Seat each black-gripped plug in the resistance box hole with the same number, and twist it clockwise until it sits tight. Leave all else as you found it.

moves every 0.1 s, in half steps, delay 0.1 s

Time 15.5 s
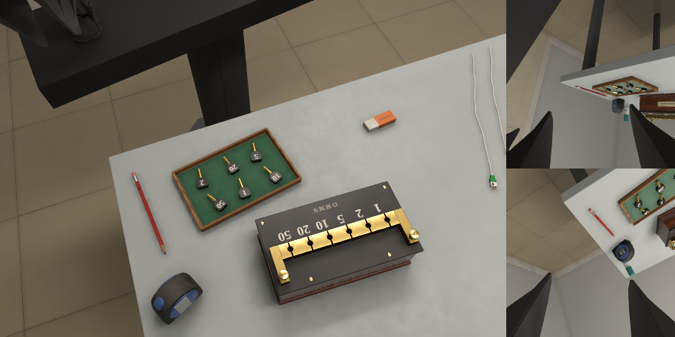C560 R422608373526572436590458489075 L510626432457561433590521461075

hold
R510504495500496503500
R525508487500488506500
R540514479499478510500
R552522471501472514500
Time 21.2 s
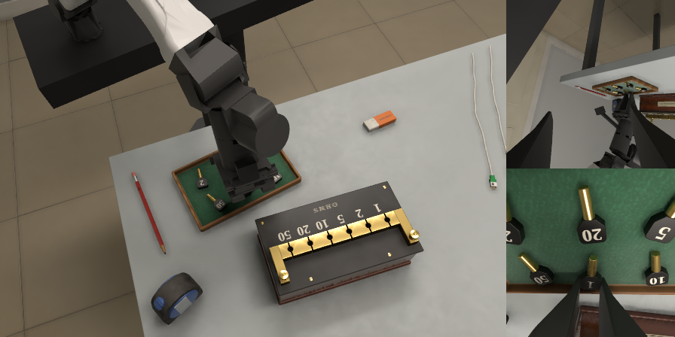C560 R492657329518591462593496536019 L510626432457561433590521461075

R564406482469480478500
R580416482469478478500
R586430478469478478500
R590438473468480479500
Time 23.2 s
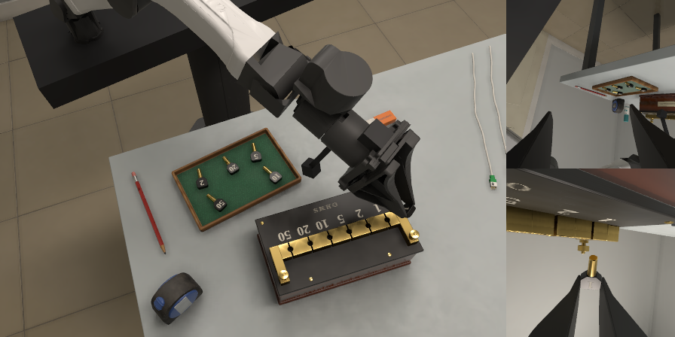C560 R549629307575528440563498578019 L510626432457561433590521461075

R487516491486504482500
R488524495485502484500
R491518498488500487500
R493524502492500491500
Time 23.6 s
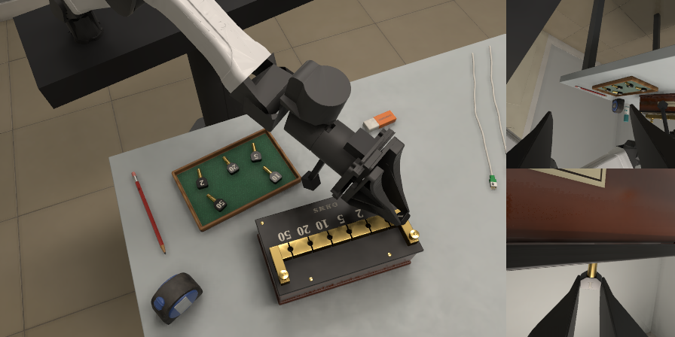C560 R547632305576514436565498576020 L510626432457561433590521461075

R493534502499500499500
R494546500503500505500
R493560502509500511500
R490574505512500513500
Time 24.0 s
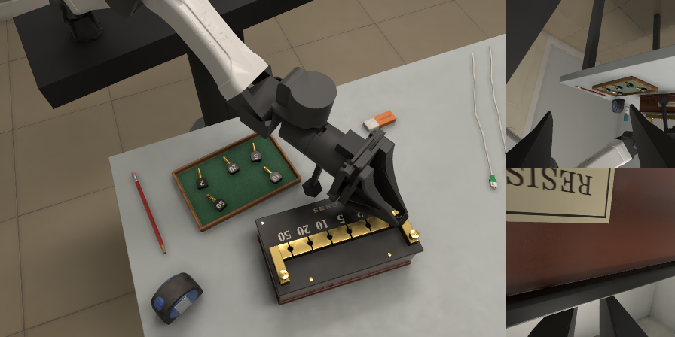C560 R547633305577507436564498577020 L510626432457561433590521461075

R486578507515500516500
R484580509518498519500
R478580518523488526500
R472580526527478532500
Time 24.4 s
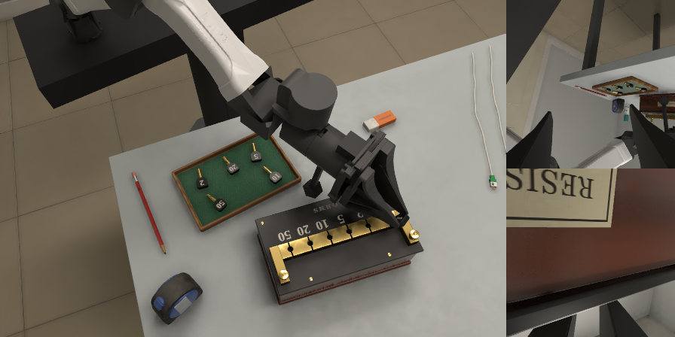C560 R547633305577507437564498577020 L510626432457561433590521461075

R470576527530474535500
R472574526530478532500
R473570521527480530500
R474566520526480528500
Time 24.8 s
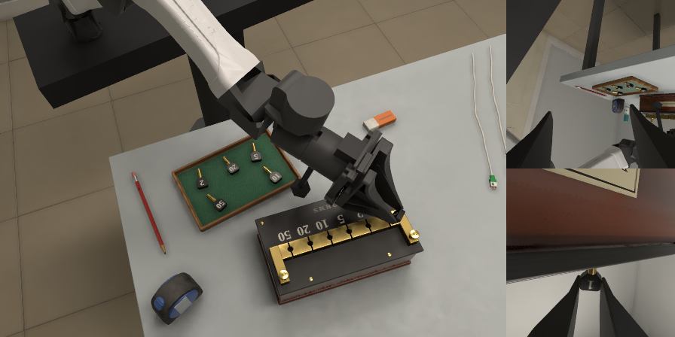C560 R545632307584518449552498585020 L510626432457561433590521461075

R476560518523480528500
R478556518521482527500
R480548517518482524500
R484538515517482520500
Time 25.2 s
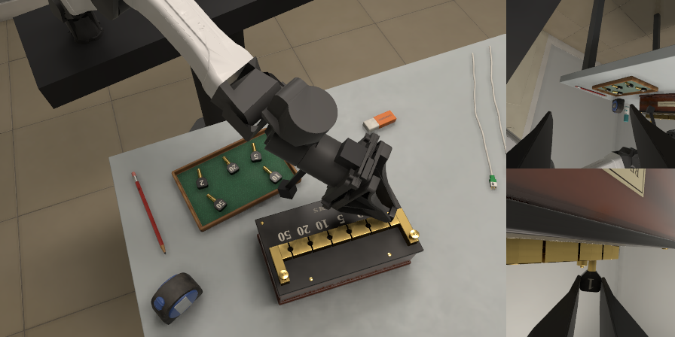C560 R543635308587531462541497591020 L510626432457561433590521461075

R482536514517486517500
R484540512516492515500
R484548512515496513500
R485556511
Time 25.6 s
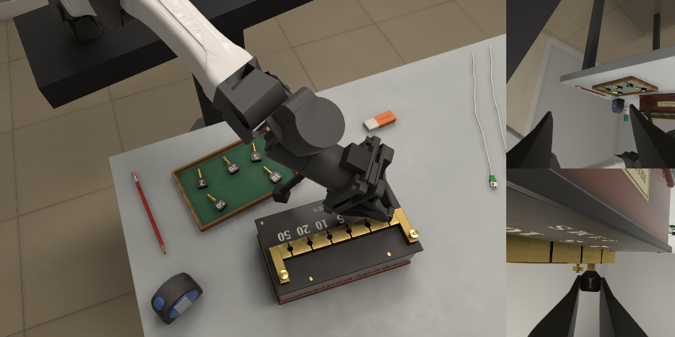C560 R543635308588536470533497594020 L510626432457561433590521461075

R485558511513500512500
hold
hold
R483570517512514516490
R483582522512528519500
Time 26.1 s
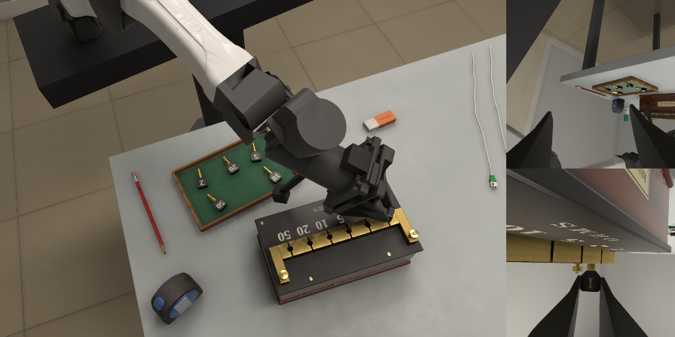C560 R543635308588537471532497595020 L510626432457561433590521461075

R477586517513540522500
R478586518514542523500
R477588517514544523500
R477588517513544522500
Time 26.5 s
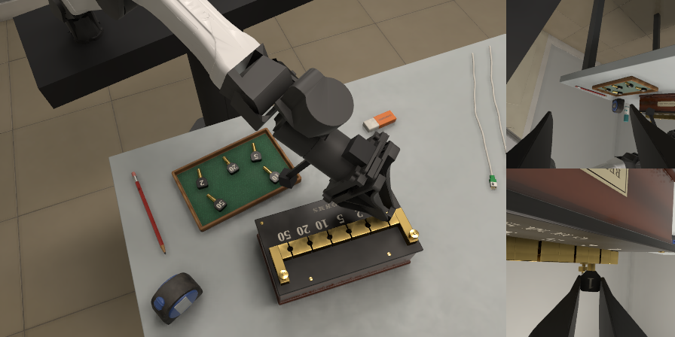C560 R544635309580537453552497585019 L510626432457561433590521461075

R477588517511542523500
R477586517511540523500
R475584516511532523500
R475582516511522523500
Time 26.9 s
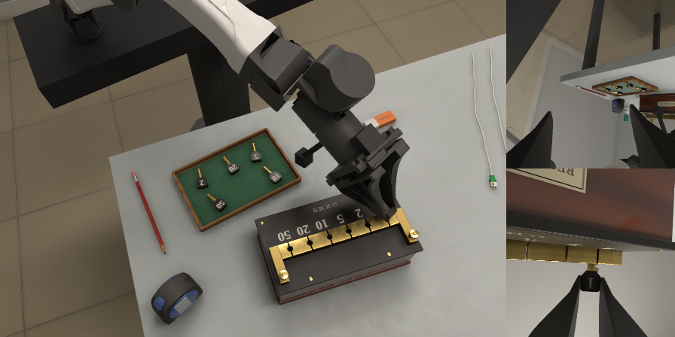C560 R544636309563538432574497567019 L510626432457561433590521461075

R476582518511512523500
hold
hold
R480576514504500517509
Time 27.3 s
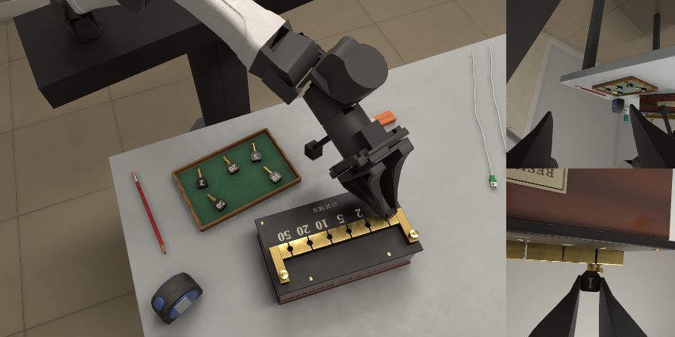C560 R544635309555538426581496559019 L510626432457561433590521461075

R484568512495500509500
R485570511488500505500
R486572509486500501500
R485572508487498499500
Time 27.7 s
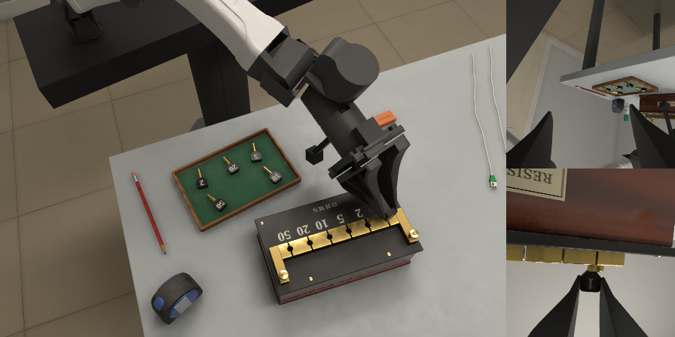C560 R545635309556528422581498558020 L510626432457561433590521461075

R486572509490496502500
R490572515499496507500
hold
hold
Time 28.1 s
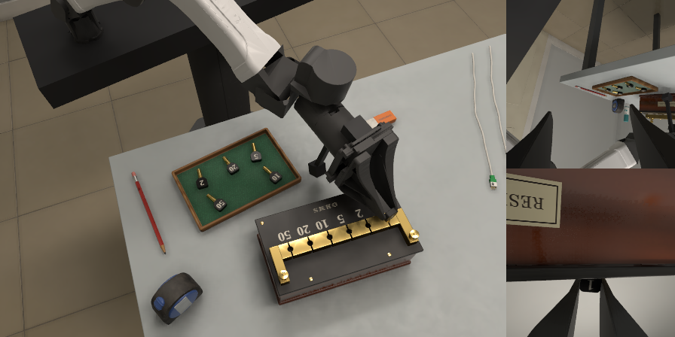C560 R544635308558511419582499558020 L510626432457561433590521461075

R488582513512510519490
R485590514514522523500
R481588510514532523500
R482584508511536523500
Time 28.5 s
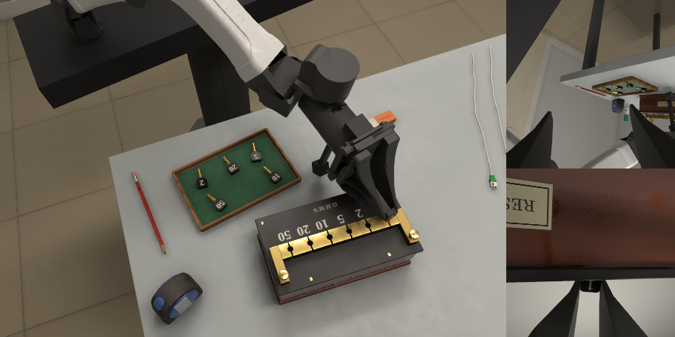C560 R545636308552511415585499552019 L510626432457561433590521461075

R482582508510540522500
R482578508510540522500
R485576508510534522500
R485574508510528522500
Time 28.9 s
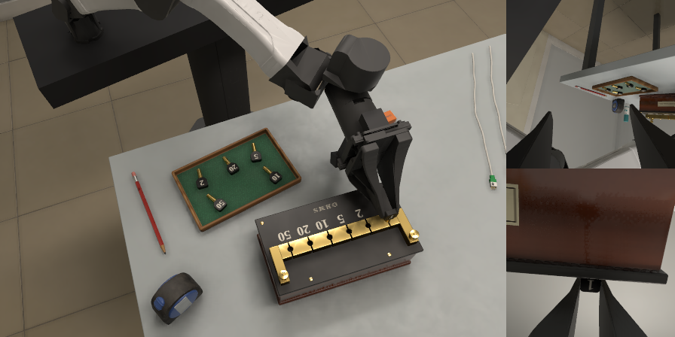C560 R545636308528511405596498528019 L510626432457561433590521461075

R485574508510520522500
R484572509511514521500
R484574509
R484572509510504522500
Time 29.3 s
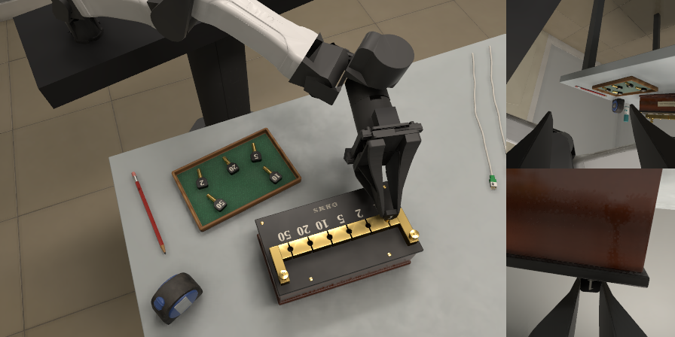C560 R545636308514511402599498514019 L510626432457561433590521461075

hold
R484570509511502521500
hold
hold
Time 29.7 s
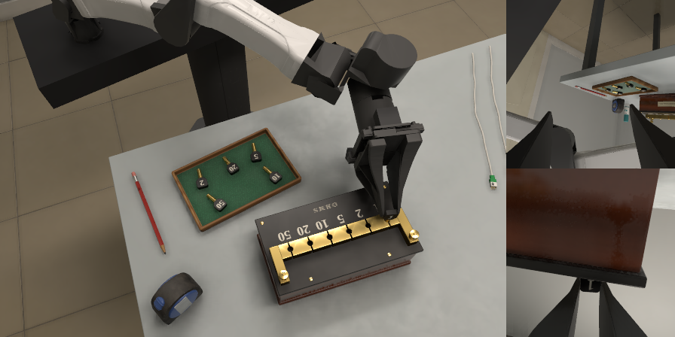C560 R545636308512512401599498512019 L510626432457561433590521461075

R481568510510506522500
R478568507508512521500
R473568506
R472574507511510523500
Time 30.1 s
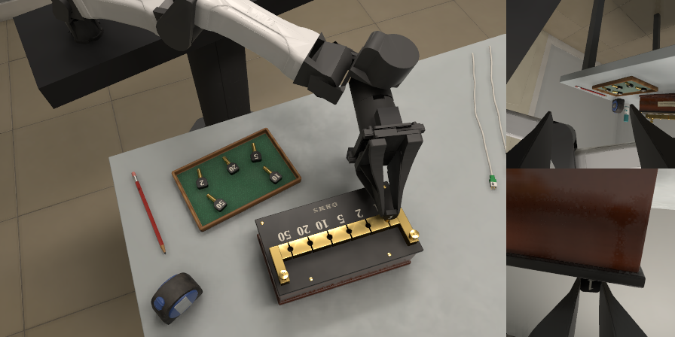C560 R545635308511511401599497511019 L510626432457561433590521461075

hold
hold
hold
R482548505507506517500
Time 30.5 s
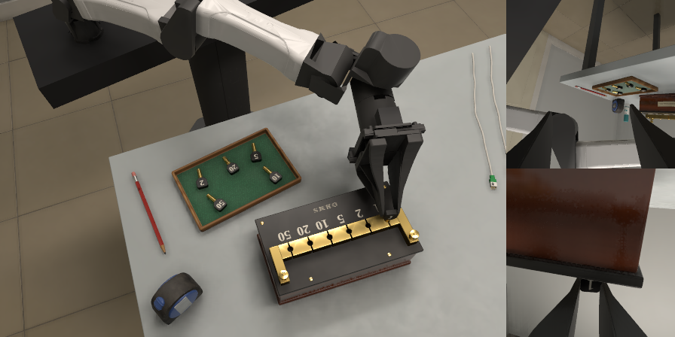C560 R545634307510510401599496510019 L510626432457561433590521461075

R493512505502504507510
R496506502499504501506
R496510502
hold
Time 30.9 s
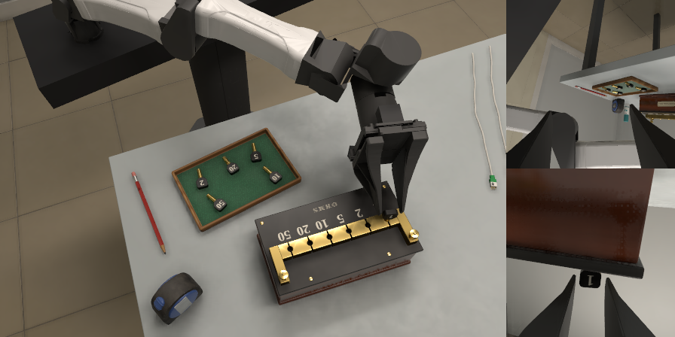C560 R545634308511511401599497510025 L510626432457561433590521461075

R493510505
R494494516500498503500
R490484529503490503500
R469464547513490501500
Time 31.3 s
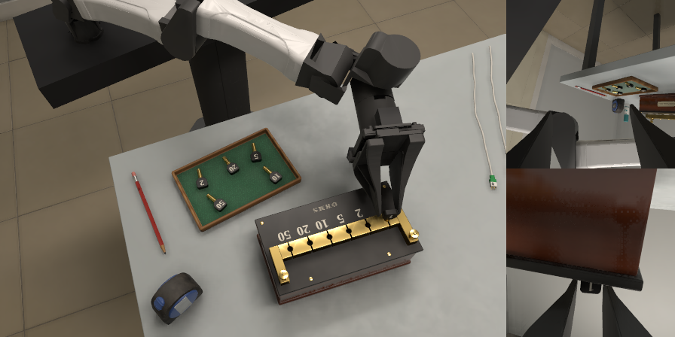C560 R545637308510512401599499510025 L510626432457561433590521461075

R447448554525492498511
R421454553534494498500
R411474549537494501500
R395500543539496505500
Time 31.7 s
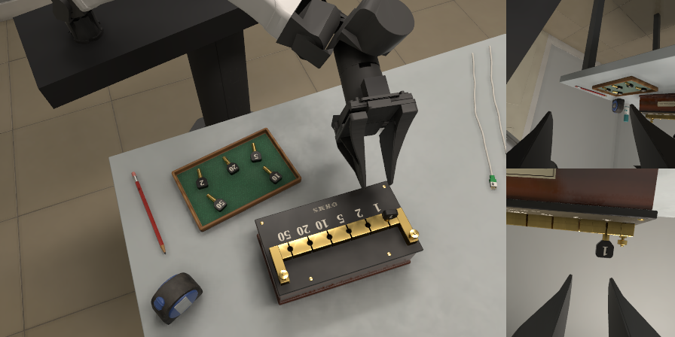C560 R535632318516528405599500517036 L510626432457561433590521461075

R387516537540496509500
R384520534540494509500
R389518532540494506500
R392526535542494507500
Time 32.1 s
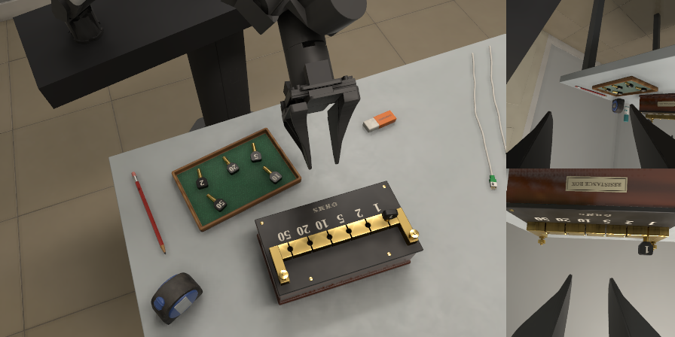C560 R514633325517553417598500520036 L510626432457561433590521461075

R393532536540494509500
R390538534543494509500
R393542531542494507500
R397548526542494507500
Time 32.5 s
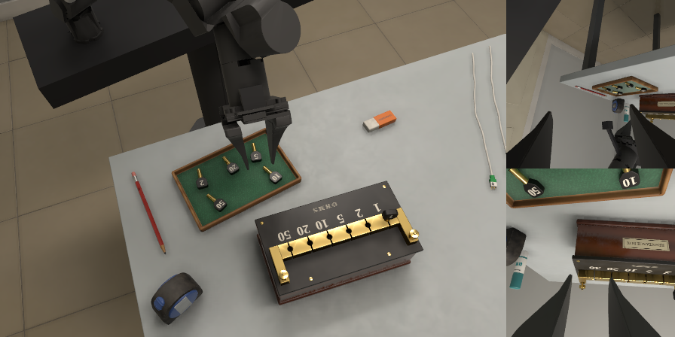C560 R493638330517574435597499524036 L510626432457561433590521461075

R405554526540494509500
R427556519534496506500
R453554514527496505500
R471546509520496504500
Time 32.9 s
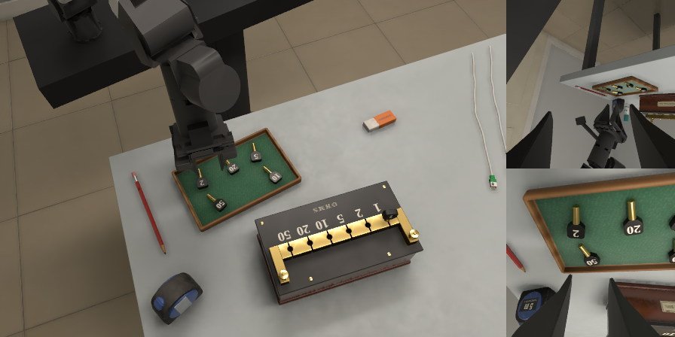C560 R476648334515589456596497527036 L510626432457561433590521461075

R485532505
R496514502504500501500
hold
hold
